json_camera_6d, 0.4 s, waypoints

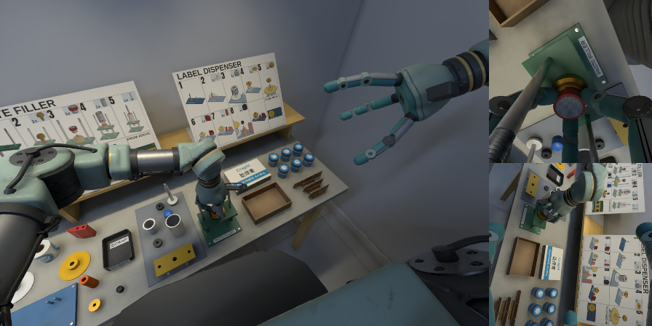R 202 -84 388, -79 32 52, -16 -93 32, 142, tips 0 -82 147, 71 41 147, -71 41 147. L -92 147 640, 0 68 74, 47 65 -60, 28, tips 0 21 146, 20 -12 146, -19 -11 146. Base. Camera 1501, 0 -68 -73
{"right": {"position": [0.202, -0.084, 0.388], "rotation": [-0.586, -0.168, -0.792, -0.163, -0.934, 0.319], "gripper": 0.142, "thumb": [0.000, -0.082, 0.147], "index": [0.071, 0.041, 0.147], "middle": [-0.071, 0.041, 0.147]}, "left": {"position": [-0.092, 0.147, 0.640], "rotation": [0.881, -0.349, 0.318, 0.472, 0.647, -0.599], "gripper": 0.028, "thumb": [0.000, 0.021, 0.146], "index": [0.020, -0.012, 0.146], "middle": [-0.019, -0.011, 0.146]}, "base": [0.000, 0.000, 0.000]}

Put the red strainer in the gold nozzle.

{"right": {"position": [0.202, -0.084, 0.388], "rotation": [-0.587, -0.167, -0.792, -0.164, -0.934, 0.318], "gripper": 0.142, "thumb": [0.000, -0.082, 0.147], "index": [0.071, 0.041, 0.147], "middle": [-0.071, 0.041, 0.147]}, "left": {"position": [-0.092, 0.148, 0.640], "rotation": [0.882, -0.349, 0.318, 0.472, 0.647, -0.599], "gripper": 0.036, "thumb": [0.000, 0.026, 0.147], "index": [0.024, -0.015, 0.146], "middle": [-0.023, -0.013, 0.147]}, "base": [0.000, 0.000, 0.000]}
